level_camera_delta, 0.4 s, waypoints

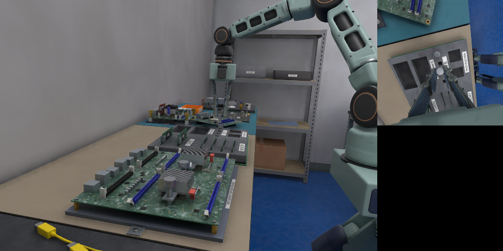R 131 168 1080, 0 100 -1, 98 0 -20, 20. Base. Camera 252, 1 21 98, 100 -3 0

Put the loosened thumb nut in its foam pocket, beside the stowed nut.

R501526502501502500490
